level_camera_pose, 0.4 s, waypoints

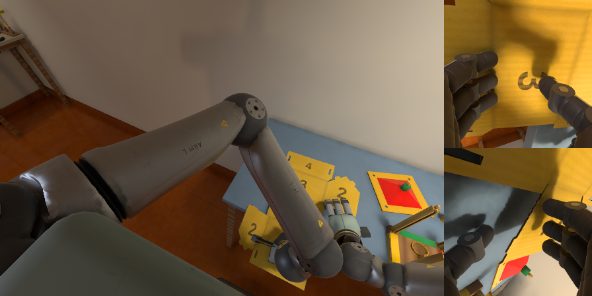R 385 660 264, 36 60 71, -23 -68 69, 48, tips 0 -33 145, 23 32 146, 0 32 146, -23 32 146. L 193 691 176, 19 91 37, 39 -42 82, 40, tips 0 30 145, 23 -28 147, 0 -28 147, -23 -28 147. Base. Camera 702, 0 77 64, 100 0 0
R596665316536560571477432569048t500500500i500500500m500500500r500500500 L548673294519591537539458582040t500500500i500500500m500500500r500500500 B500500500

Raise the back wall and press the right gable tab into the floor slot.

R597665316536558573478429567048 Lm500501500
